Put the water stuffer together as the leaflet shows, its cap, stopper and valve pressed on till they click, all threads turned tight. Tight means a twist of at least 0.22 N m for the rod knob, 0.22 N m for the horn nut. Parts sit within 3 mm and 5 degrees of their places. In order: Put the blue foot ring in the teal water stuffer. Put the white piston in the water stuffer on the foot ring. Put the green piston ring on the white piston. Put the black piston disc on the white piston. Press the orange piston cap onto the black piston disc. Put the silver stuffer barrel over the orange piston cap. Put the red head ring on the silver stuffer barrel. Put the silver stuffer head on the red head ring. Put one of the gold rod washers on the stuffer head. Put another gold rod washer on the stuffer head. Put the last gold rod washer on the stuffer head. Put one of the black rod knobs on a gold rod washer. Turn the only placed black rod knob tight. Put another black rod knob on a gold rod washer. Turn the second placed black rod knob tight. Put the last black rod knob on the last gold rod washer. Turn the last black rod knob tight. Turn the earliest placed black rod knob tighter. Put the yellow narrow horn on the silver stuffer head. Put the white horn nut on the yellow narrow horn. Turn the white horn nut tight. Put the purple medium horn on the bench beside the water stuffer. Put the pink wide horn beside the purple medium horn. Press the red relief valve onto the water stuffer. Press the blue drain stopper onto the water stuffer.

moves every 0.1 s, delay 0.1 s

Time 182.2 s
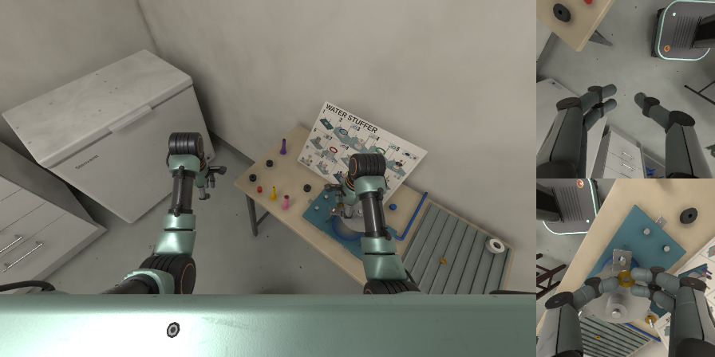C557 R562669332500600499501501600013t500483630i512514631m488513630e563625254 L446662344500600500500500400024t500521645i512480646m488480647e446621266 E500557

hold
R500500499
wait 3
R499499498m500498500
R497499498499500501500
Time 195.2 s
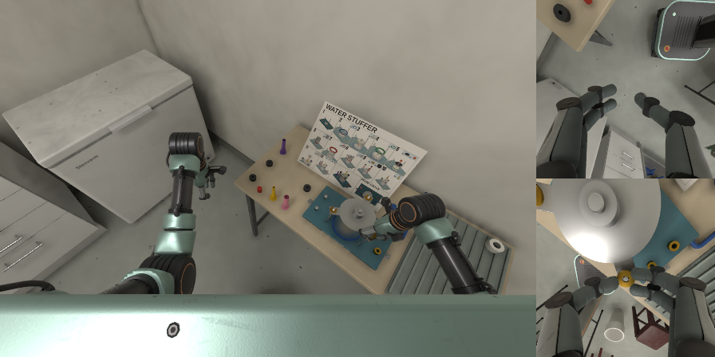C557 R585673307493600505599506508013t500483630i512515631m488512630e602612226 L446662344500600500500500400024t500521645i512480646m488480647e446621266 E500557

R500504499
R499505499
R499505499
R499504499
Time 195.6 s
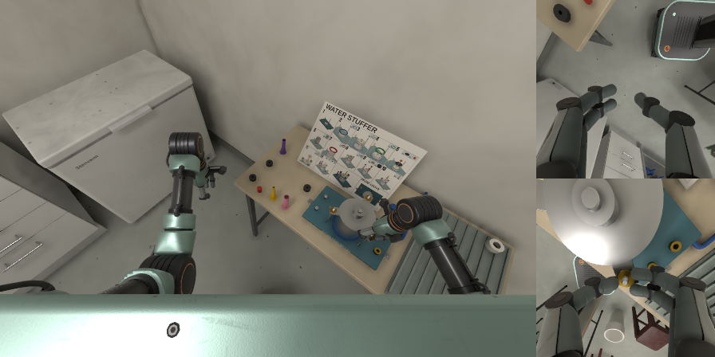C557 R585676307493600505599506508013t500483630i512515631m488512630e601613226 L446662344500600500500500400024t500521645i512480646m488480647e446621266 E500557

R500502499
hold
hold
Ri500495497m500499500 L485503493500498500500t500502500i500499500m500498500
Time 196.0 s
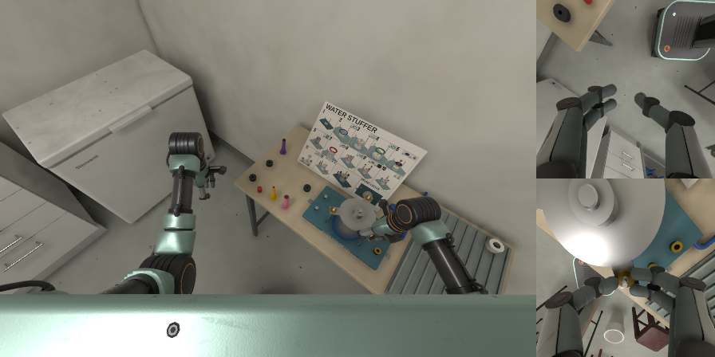C557 R585677307493600505599506508013t500483630i512514631m488512630e600614226 L446662344500600500500500400024t500521645i512480646m488480647e446621266 E500557

R499499499t500503499i500498499 L470508485500496500500t500509500i500492500m500492500
Rt500499500i500501500m500501500 L460512480500495500500t500508500
R499496499t500498500i500502500m500502500 L455513478500494500500
R499487499500500499500t500497500i500503500m500504500 L452514476500494500500
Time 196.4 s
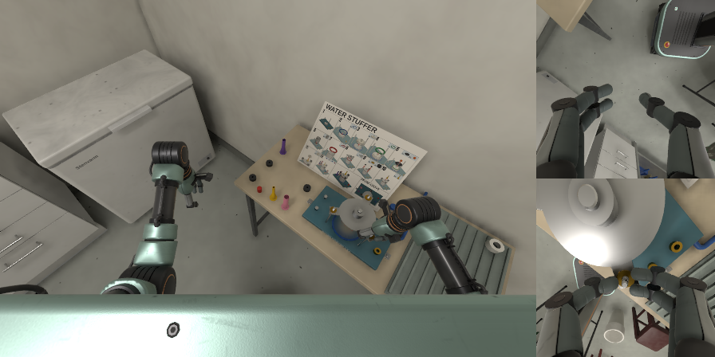C557 R585676307493600505599506508014t500482630i512515631m488512630e600614226 L433666338500600500506500400038t500528646i512473646m488473647e435623261 E500557

R499479499499500498500t500496500i500504500m500506500 L451514476500494500500
R499479499497500497500t500496499i500505500m500507500 L452514476500494499500
R499484500496500496500 L452514477501494499500
R499490500497500496500 L452514477500494500500
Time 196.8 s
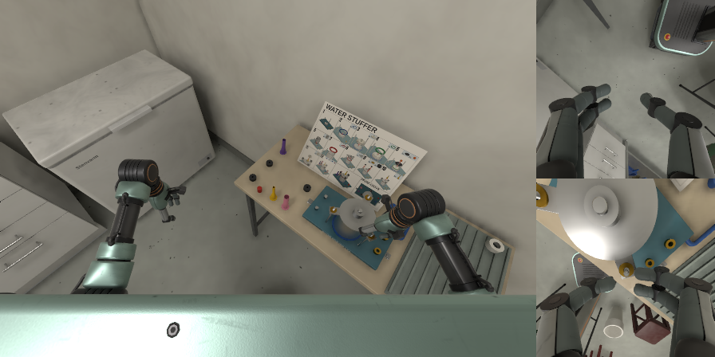C557 R585669307497600502600503508024t500478630i512520631m488519630e602613227 L412672328500600500515500401040t500529646i512472646m488472647e414621250 E500557

R499494500 L453514477500494500500
Rt500500501 L452514476500494500500
Rt500501501m500501501 L453513476500494500500
Rt500501500 L454513477500494500500
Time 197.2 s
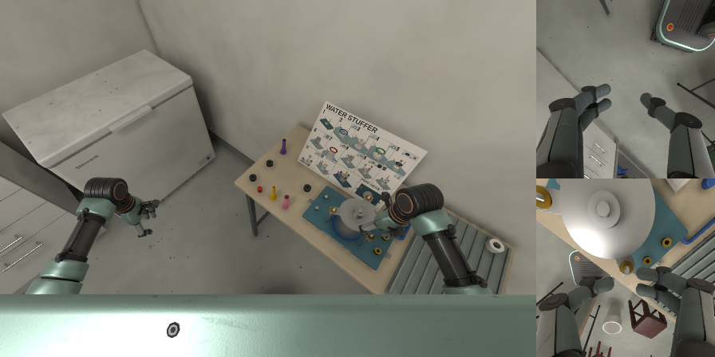C557 R585667308500600501600500508026t500477630i512521631m488520630e600614229 L392679318501600500524500403040t500529646i512472646m488472647e395613239 E500557

L453514477500493500500
L453514477500493501500
L454513477501494501500
L454513477501495500500
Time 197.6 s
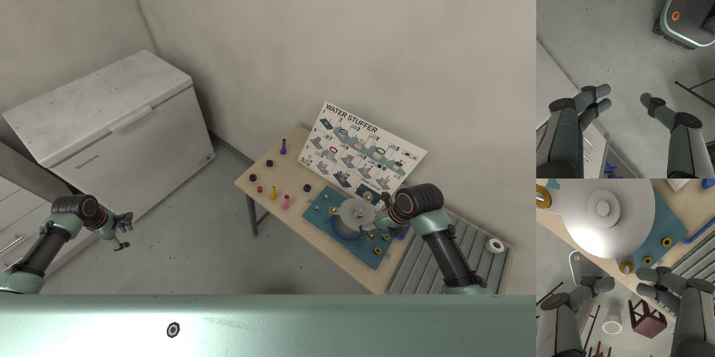C557 R585667308500600501600500508026t500478630i512521631m488521631e600615229 L371685308500600500534500406040t500529646i512472646m488472647e383603234 E500557

L455513478500494500500
L464510482500495500500
L473507486500496501500
L484504491
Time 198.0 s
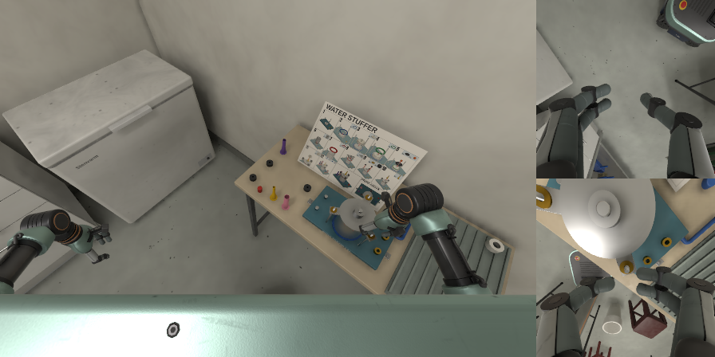C557 R585667308500600501600500508026t500478630i512521631m488521631e600615230 L353691299500600500542500409040t500529646i512472646m488472647e377596232 E500557

L493502495
L498500498500500500500
hold
hold
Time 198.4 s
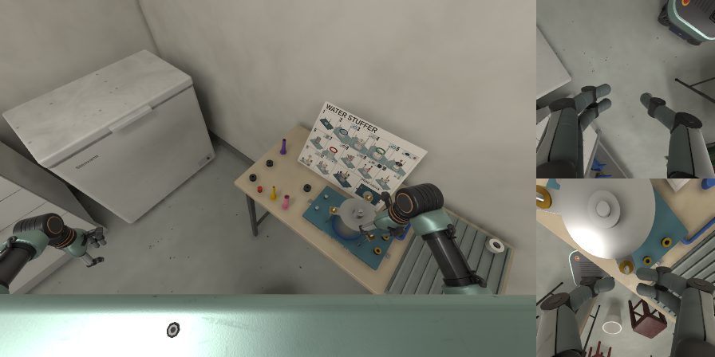C557 R585667308500600501600500508026t500478630i512521631m488521631e600615230 L350692298500600500542500409040t500529646i512472646m488472647e377596233 E500557

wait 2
R501500498
R502500498
hold
R501500499
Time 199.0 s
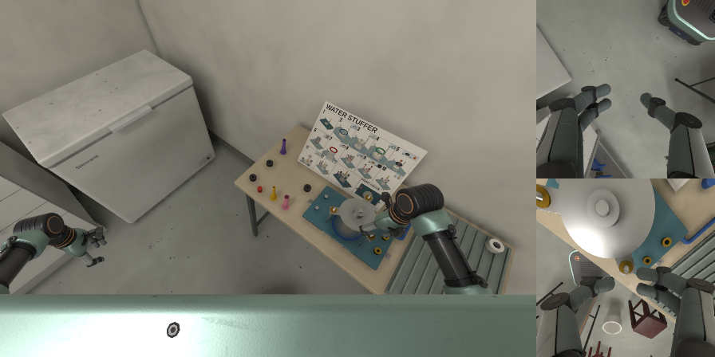C557 R585667308500600501600500508026t500478630i512521631m488521631e600614229 L350692298500600500542500409040t500529646i512472646m488472647e377596233 E500557

R501500499
hold
hold
B500501496
B500502488
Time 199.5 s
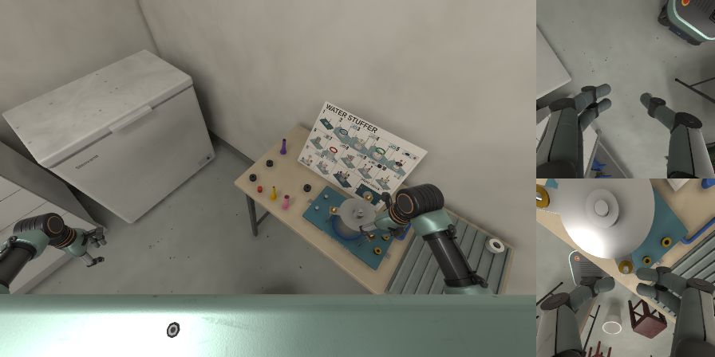C557 R585667308500600501600500508026t500478630i512521631m488521631e600614229 L350692298500600500542500409040t500529646i512472646m488472647e377596233 E500557

B501504480
B501505471
L500499499 B501507463
B501508455
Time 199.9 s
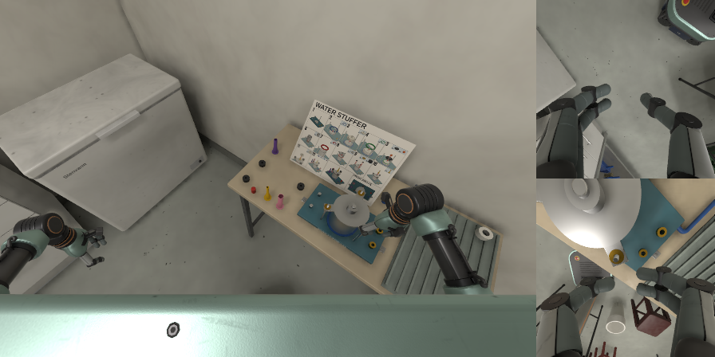C557 R585667308500600501600500508026t500478630i512521631m488521631e600614231 L350692298500600500542500409040t500529646i512472646m488472647e377596231 E500557

B502509450
B502510443
B502511436
B502512431
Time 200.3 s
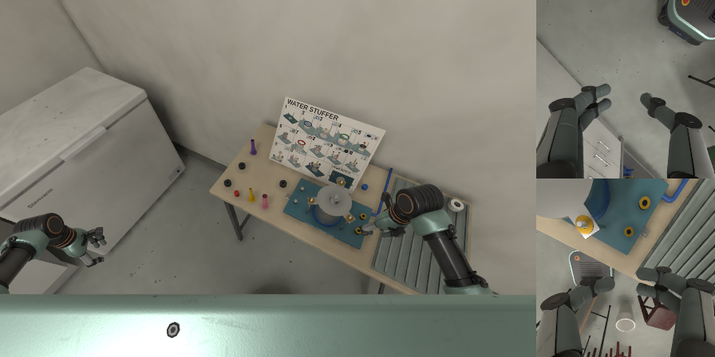C557 R585667308500600501600500508026t500478630i512521631m488521631e601614232 L350692298500600500542500409040t500529646i512472646m488472647e377596230 E500557

B503513427
B503514424
B503514419
B503514420
